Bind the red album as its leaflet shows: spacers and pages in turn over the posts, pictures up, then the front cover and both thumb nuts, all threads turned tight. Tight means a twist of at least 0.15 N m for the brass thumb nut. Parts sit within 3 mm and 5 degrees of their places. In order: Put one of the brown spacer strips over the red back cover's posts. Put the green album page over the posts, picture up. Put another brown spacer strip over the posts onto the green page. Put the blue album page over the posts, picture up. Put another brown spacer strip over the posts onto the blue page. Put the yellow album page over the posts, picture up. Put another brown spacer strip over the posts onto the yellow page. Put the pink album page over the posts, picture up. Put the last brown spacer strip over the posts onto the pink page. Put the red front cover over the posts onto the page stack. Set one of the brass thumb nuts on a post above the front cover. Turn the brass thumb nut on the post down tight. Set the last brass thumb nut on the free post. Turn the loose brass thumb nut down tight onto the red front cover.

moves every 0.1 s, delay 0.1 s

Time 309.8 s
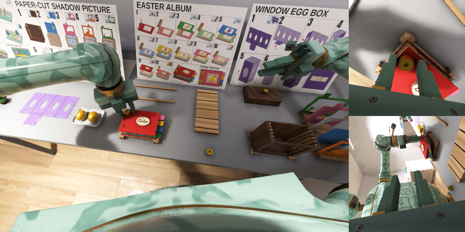C560 R572572329402512483510598515024e634558268 L463606311500600500585500553032e397546281 E493560

L500500500500446500500
L500500499500445500500
L500499499500445500500
L500499499500445500500
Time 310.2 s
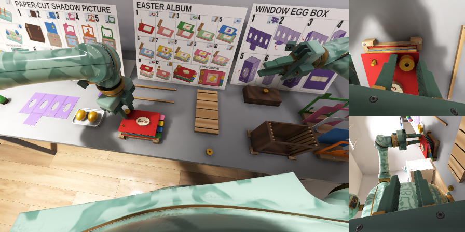C560 R572572329402512483510598515024e634558268 L463606311500600500520500598032e397540282 E493560

L500499500500445500500
L500499500500458499500
L500500500500479499500
hold
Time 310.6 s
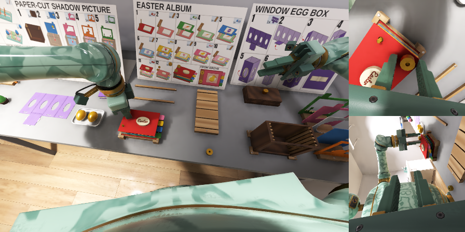C560 R572572329402512483510598515024e634558268 L463606312500600500462500593032e397537283 E493560

hold
L500499499500500500468
hold
hold
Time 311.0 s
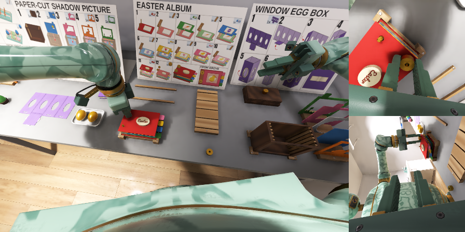C560 R572572329402512483510598515024e634558268 L463606311500600500461500592021e397536283 E493560

hold
L500500499500512500500
L500500499500531501500
L500500500500545501500
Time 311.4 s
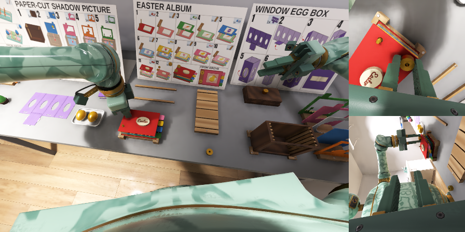C560 R572572329402512483510598515024e634558268 L463606311500600500482500598021e397538282 E493560

L500500500500550500500
L500501500500551500500
L500501500500550500500
L500501500500550500500
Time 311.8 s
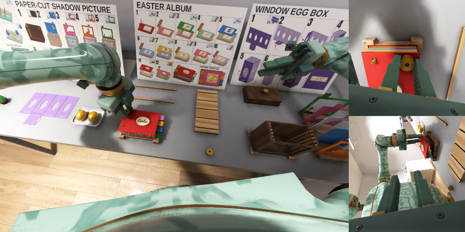C560 R572572329402513483510598515024e635558268 L463607311500600500553500585021e397542282 E493560

L500501500500550500500
L500501500501550500500
L501501501501550500500
L501501501501551501500e502515498
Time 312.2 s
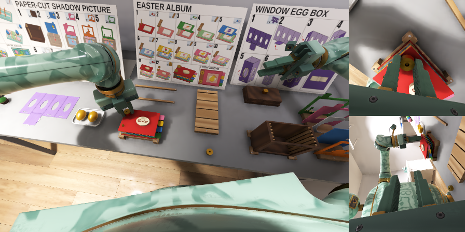C560 R572572329402513483510598515024e635558268 L462607311500600500596500527021e397547281 E493560

L501501501500551501500
L501501501500551500500
L502501500500550500500
L502501500501550500500
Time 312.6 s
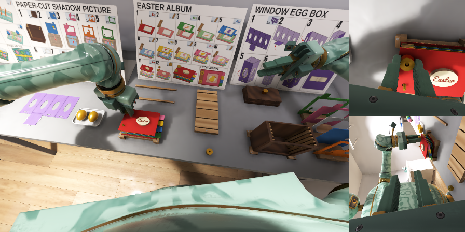C560 R572573329402513483510598515024e634558268 L462607311499600499589500454021e397552281 E493560

L502501500500551500500
L503501500500551500500
L503501500500551500500
L502501499500540499500
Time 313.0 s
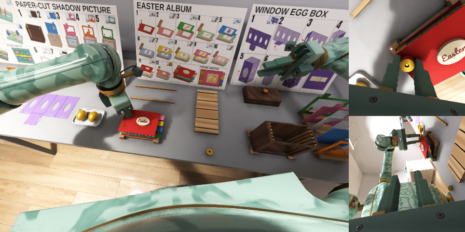C560 R572573329402512483510598515024e634558268 L462607312499600500534500406022e398557280 E493560

L501501499500520500500
hold
L500501499500501500500
hold
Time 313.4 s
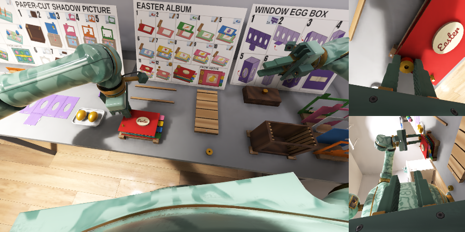C560 R572573329402512483510598515024e634558268 L463607312500600500517500401021e398558279 E493560

hold
L500501499500500500512
hold
hold
hold
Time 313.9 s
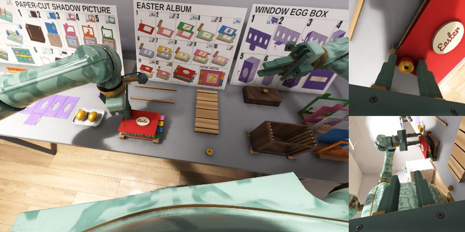C560 R572573329402512483510598515024e634558268 L463608311500600500517500401033e398559279 E493560

L500492500
L500481500
L502474498500499500503
L505473496500498500500
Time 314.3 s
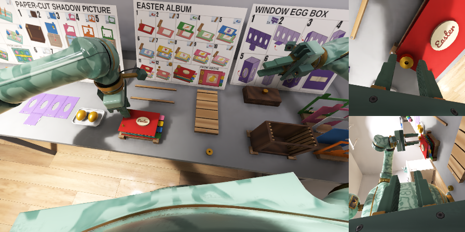C560 R572573329402512483510598515024e634558268 L463601311500600500518500402037e398554281 E493560

L510480495500498500500
L513490494500497500500
L521497491500496500500
L532499486500494500500
